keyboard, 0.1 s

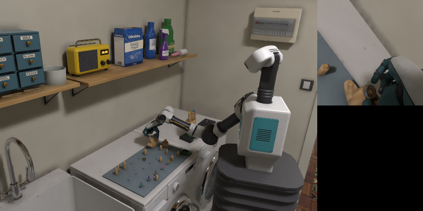R -26 820 1558, 2 100 5, -97 1 25, 19, tips 17 23 107, 17 70 108, 6 44 67, -10 41 59, -22 41 53. Base. Camera 1761, 1 35 94, 100 -3 0

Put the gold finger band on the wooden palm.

> r2 index 0 0 -1 ring 0 0 1 little -1 0 -1
